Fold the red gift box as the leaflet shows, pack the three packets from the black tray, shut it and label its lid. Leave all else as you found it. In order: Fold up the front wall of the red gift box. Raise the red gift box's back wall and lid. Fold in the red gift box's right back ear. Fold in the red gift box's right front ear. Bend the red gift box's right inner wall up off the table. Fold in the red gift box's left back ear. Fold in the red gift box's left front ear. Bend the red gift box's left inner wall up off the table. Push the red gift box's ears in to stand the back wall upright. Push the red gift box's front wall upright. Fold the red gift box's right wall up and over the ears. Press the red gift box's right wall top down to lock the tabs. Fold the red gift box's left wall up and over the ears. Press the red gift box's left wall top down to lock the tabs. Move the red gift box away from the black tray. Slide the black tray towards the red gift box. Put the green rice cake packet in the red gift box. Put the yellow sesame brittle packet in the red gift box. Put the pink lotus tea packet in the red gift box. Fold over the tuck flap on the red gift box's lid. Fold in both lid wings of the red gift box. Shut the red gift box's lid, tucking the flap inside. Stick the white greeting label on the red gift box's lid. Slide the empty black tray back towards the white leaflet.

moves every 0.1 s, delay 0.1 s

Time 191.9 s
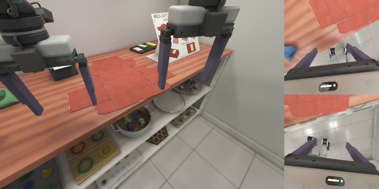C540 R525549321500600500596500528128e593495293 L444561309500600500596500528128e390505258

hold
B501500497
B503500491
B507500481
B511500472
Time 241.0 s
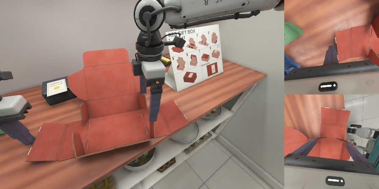C540 R500576326500600500521500402128e571495304 L402594301500600500597500524000e369518234

hold
R500508503500498500500
R500515505500496500467
R501513503
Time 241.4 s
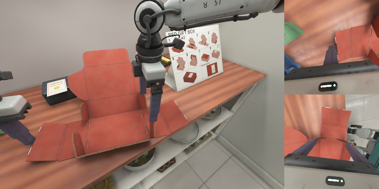C540 R500577327500600500522500403128e571495304 L402594301500600501597500524000e369518234

R501509498499499500460
R501511495498500499460
R501513494498500499460
R501514496498500499460
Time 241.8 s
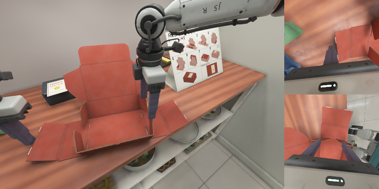C540 R500580327500600502524502403081e571496305 L402594301500600501597500524000e369518234

R500514496498499500460
R499512497498499500461
R498511499
R497510499
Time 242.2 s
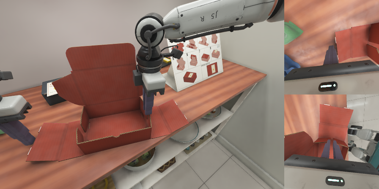C540 R500584325500600500525500403012e571498306 L402594301500600500597500524000e369518234

R496512499
hold
hold
L500501501
hold
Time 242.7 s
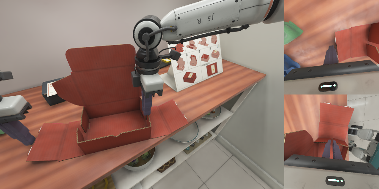C540 R499584325500600501525501403010e569498307 L402594301500600501597500524000e369518234

L500501501
R499511500 L500505501
L501508502
L506505503
L511497504e505493507
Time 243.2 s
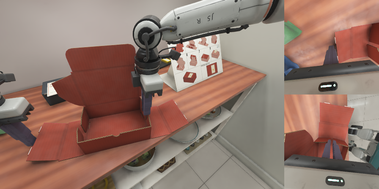C540 R499584325500600501525501403010e569498307 L403596301500600501597500524000e369519235

L518484506e508487509
L523475507e511485513
L532476509e514485517
R500511500 L536482510e516486520
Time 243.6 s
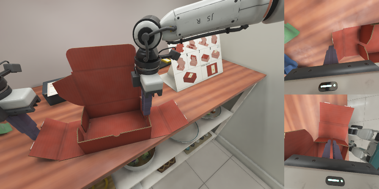C540 R499584325500600501525501403010e569498307 L410590303499600501597501524000e372514239

L531488509e515489518
L524490508e512492514
L520488507e511492511
L519485506500500499540e511491509
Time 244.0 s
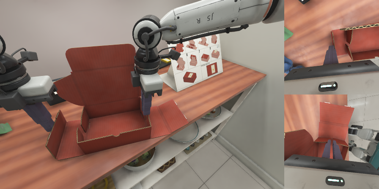C540 R499584325500600501525501403010e569498307 L424582307499600500597501524000e378509247

L513487505500500499540
L506490503500500500540
L504492502500500500540
L503493502500500499540
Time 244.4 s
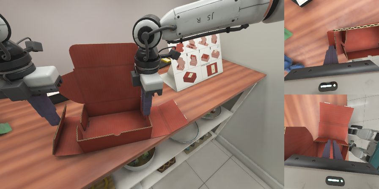C540 R499584325500600500525500403011e569498307 L428577308499600500597501524001e382505249

L501493502500500499540
L501494502500500500540
L512497504500500500538
L525501508
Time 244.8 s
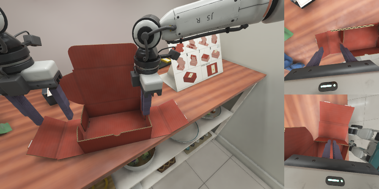C540 R499584325500600501525501403010e569498307 L430574308500600500597500525083e383504250

L530505509
L528508508e518496517
L522512507e515498514
L515515506
